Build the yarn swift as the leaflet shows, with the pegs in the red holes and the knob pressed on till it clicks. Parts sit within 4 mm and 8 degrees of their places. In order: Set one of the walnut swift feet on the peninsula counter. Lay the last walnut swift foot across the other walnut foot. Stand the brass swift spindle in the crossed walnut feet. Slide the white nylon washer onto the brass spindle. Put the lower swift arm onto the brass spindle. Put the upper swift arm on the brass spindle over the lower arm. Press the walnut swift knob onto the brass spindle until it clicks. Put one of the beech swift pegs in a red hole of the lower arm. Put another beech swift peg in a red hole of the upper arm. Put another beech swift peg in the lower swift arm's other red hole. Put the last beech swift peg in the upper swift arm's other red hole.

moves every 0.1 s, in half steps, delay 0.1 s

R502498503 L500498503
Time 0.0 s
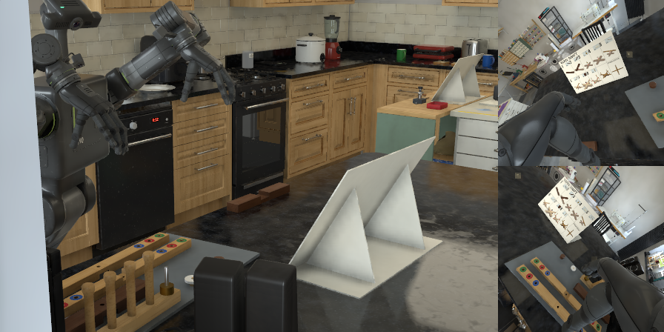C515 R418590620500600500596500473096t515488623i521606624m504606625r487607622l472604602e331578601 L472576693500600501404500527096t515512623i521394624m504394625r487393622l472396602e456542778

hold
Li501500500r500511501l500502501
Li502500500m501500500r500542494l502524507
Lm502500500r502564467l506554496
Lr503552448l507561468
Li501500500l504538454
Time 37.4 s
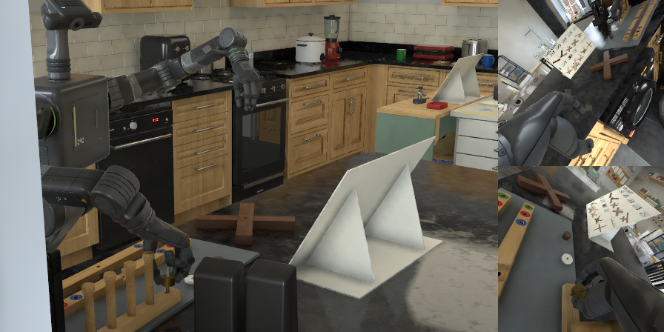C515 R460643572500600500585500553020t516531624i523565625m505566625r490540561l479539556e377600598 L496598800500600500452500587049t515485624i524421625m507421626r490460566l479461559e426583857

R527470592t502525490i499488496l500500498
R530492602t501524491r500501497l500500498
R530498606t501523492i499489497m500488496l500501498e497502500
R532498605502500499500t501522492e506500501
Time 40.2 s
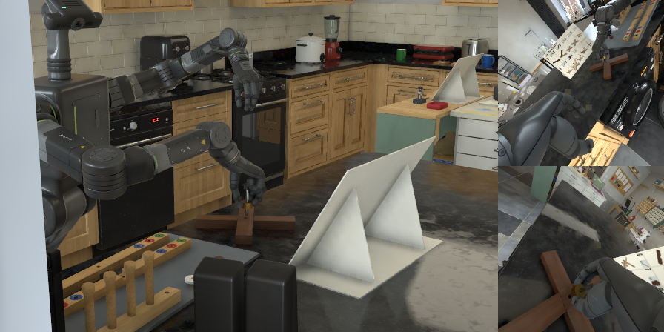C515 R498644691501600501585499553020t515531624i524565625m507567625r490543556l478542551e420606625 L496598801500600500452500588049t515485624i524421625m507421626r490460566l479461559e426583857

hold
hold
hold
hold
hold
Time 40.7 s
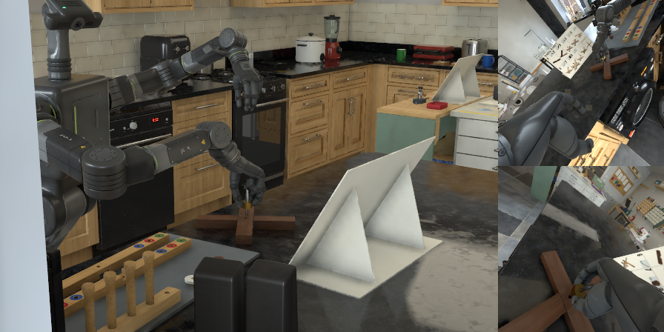C515 R498644691501600501585499553020t515531624i524565625m507566625r490543556l478542551e420606625 L496598801500600500452500587049t515485624i524421625m507421626r490460566l479461559e426583857

R498498497
R496498495
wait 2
R497496500
hold
R496496498
R493498497500500497500
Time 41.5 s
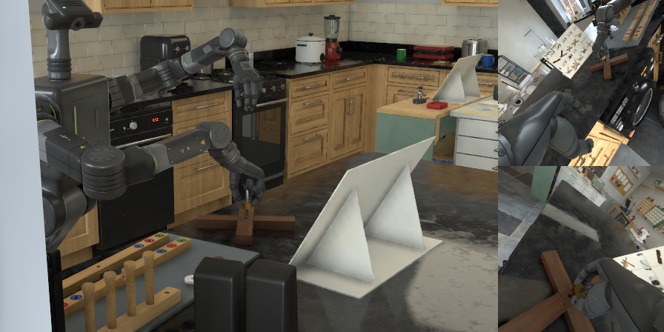C515 R498644691501600501585499553020t515531624i524565625m507566625r490543556l478542551e419606625 L496598801500600500452500587049t515485624i524421625m507421626r490460566l479461559e426583857

R492500496
R493502497499500498500
R496504498
R497508500
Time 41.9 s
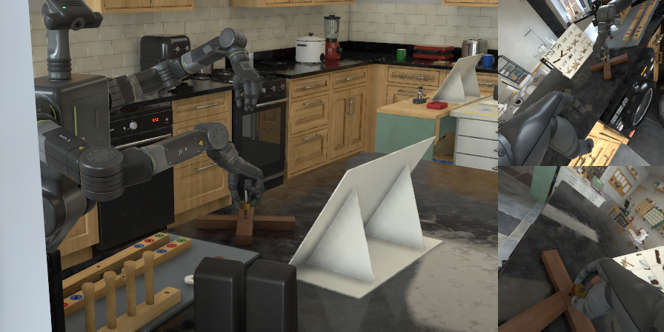C515 R497644691502600501585498553020t515531624i524565625m507566625r490543556l478542551e418607624 L496598801500600500452500587049t515485624i524421625m507421626r490460566l479461559e426583857

R497510500
R497510500
R498508497
R498508497
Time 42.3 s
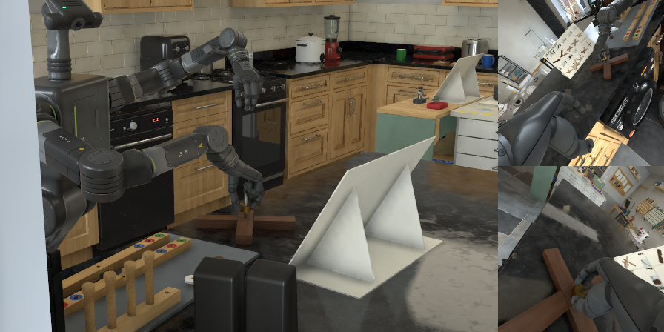C515 R497646691502600501585498553020t515531624i524565625m507566625r490543556l478542551e418608624 L496599801500600500452500587049t515485624i524421625m507421626r490460566l479461559e426583857

R498508497
R497508500
R497510500
R497510500t503520493
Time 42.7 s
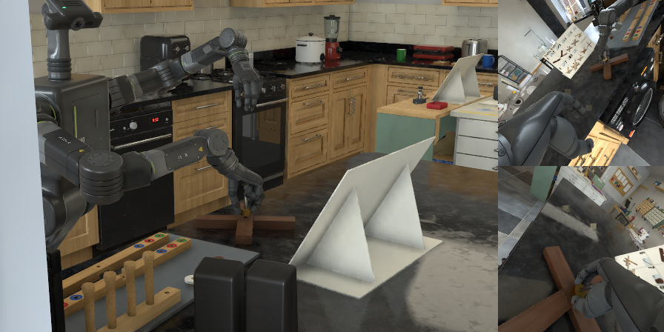C515 R497648691502600501585498553020t515531624i524565625m507566625r490543556l478542551e418609624 L496598801500600500452500587049t515485624i524421625m507421626r490460566l479461559e426583857

R496510498
R496508498
R496506498
hold
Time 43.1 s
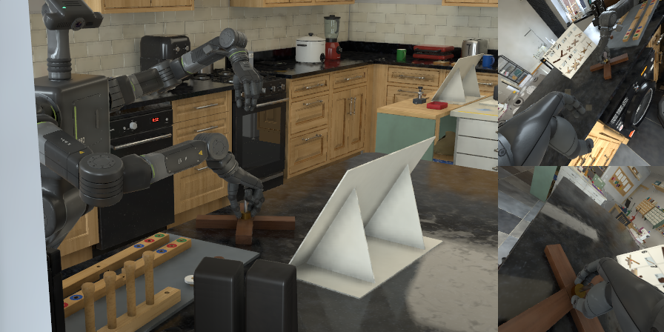C515 R497651691502600501585498553020t516531624i524565625m507566625r490543556l478542551e418610624 L496599801500600500452500587049t515485624i524421625m507421626r490460566l479461559e426583857

Rt502521493i498490497m499488495
hold
hold
R499498498500500500500
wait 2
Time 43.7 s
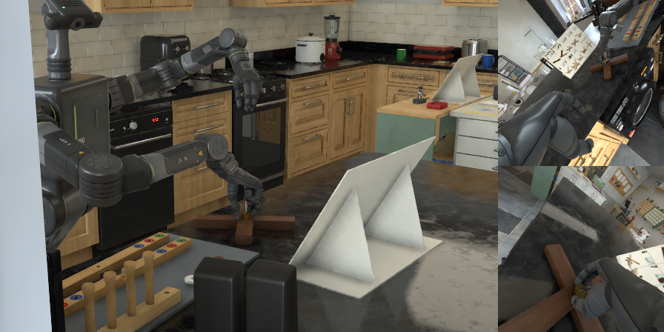C515 R497651691502600501585498553020t516531624i524565625m506566625r490543556l478542551e418610624 L496599801500600500452500587049t515485624i524421625m507421626r490460566l479461559e426583857

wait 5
Rt501515495i499493498m500491497
R497500500t500505499i500498500m500497499
R496504498t500499500i500501500m500501500
Rt500499500i500501500
Rt500498500i500502500m500502500
Rt500497500i500502500m500502500
Rt500492500i500506500m500506500r500499502l500499501
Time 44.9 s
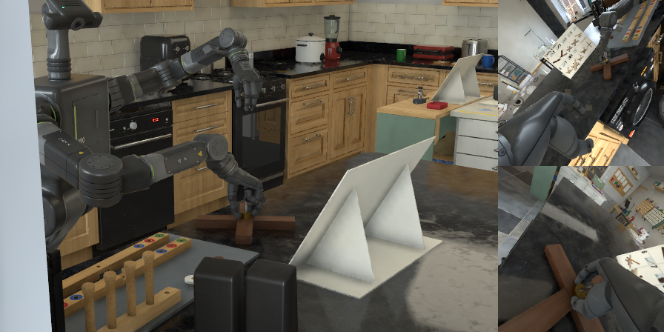C515 R497651691503600501585497553024t516529624i524567625m506569625r490543556l478542551e418611624 L496598801500600500452500587049t515485624i524421625m507421626r490460566l479461559e426583857

Rt500490500i500506500r500498503l501498503
Rt499489500i500504500m500503500r500498507l501498506
Rt499491501r500500505l500500504
Rt499493501r500499503l500499502
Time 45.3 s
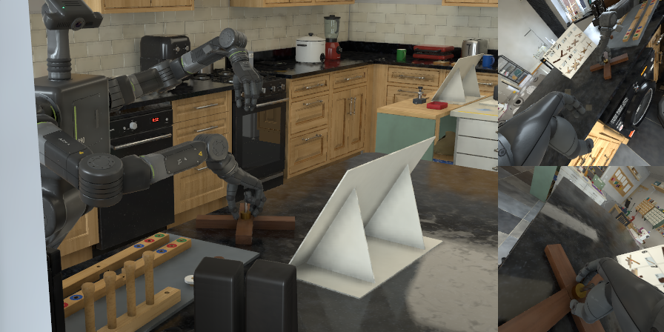C515 R497651691502600501585498553037t516522623i524573625m506574625r490541561l479540555e418611624 L496599801500600500452500587049t515485624i524421625m507421626r490460566l479461559e426583857

Rt499494501r500500502l500500502
Rr500500502
Rt499496501r500500502
Rt499497501r500500502l500500502
R498502497t499495501i500502500m500502500
R498486497t499493500i500504500m500504500r500499501
R498462497t500492500l501499501
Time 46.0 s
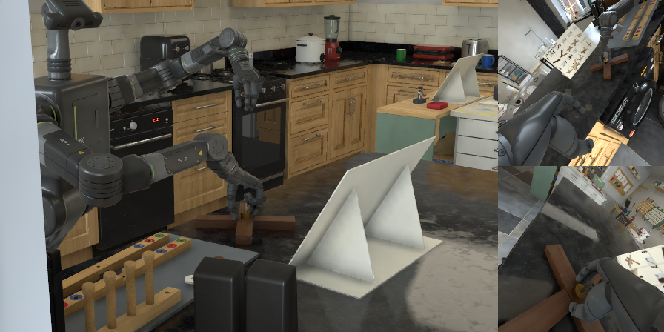C515 R497651691502600501585498553040t515519625i524573625m506574625r490541565l478540559e418610624 L496598801500600500452500587049t515485624i524421625m507421626r490460566l479461559e426583857

R498426497t500498500
R494402492t501503500
R489406468500508500500
R480432435500520500500
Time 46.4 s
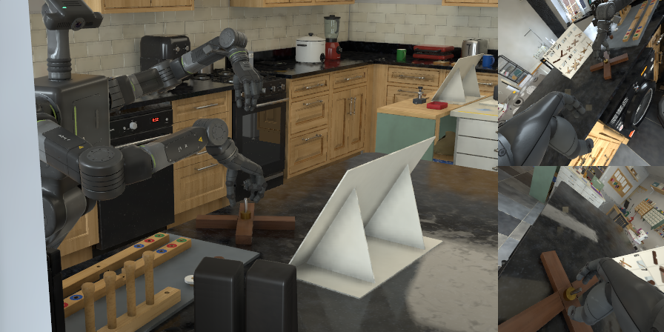C515 R497639690503600501585497553049t515513625i524577625m506577625r490540566l479539560e419605623 L496598801500600500452500588049t515485624i524421625m507421626r490460566l479461559e426583857

R475468407501528502500e452480448
R470494394501532502500e443488445
R469510389501532502500
R469514389498532501500
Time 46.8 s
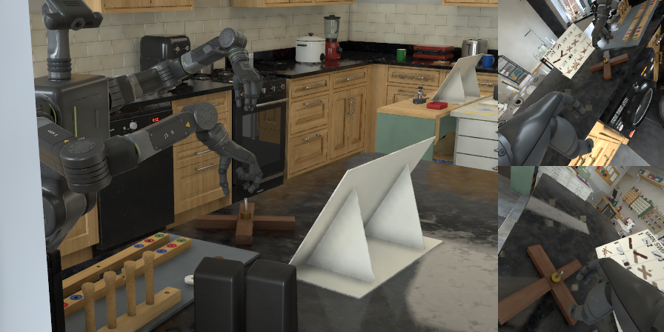C515 R492630674502600501593498537047t515516625i524577625m506577625r490540566l479539560e410600614 L496598801500600500452500587049t515485624i524421625m507421626r490460566l479461559e426583857

R469516389498532501500
R469514389501534502500
R469514389501534502500
R469514389498532501500
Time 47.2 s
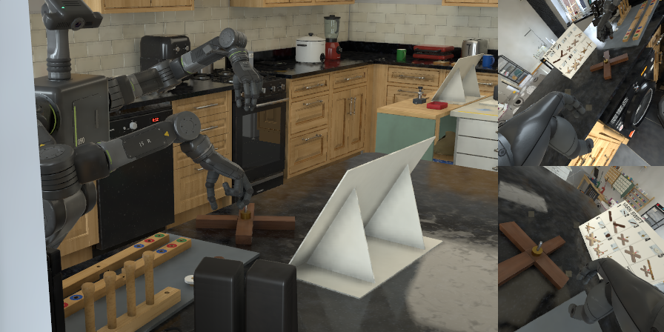C515 R486633651502600500599498515047t515516625i524577625m506577625r490540566l479539560e396601605 L496598801500600500452500587049t515485624i524421625m507421626r490460566l479461559e426583857

R469516389498532501500e438492473
R469516389500534500500
R471514388500534500500
R471514388501532502500
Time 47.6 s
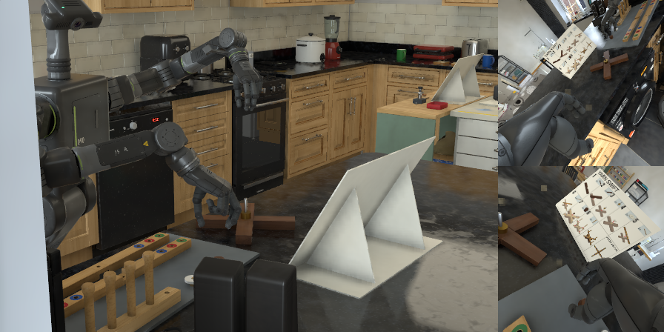C515 R480637629501600500600499491047t515516625i524577625m506577625r490540566l479539560e383600599 L496598801500600500452500587049t515485624i524421625m507421626r490460566l479461559e426583857

R472514390500532503500
R470516391498534501500
R473520401498530501500
R476528416500526500500
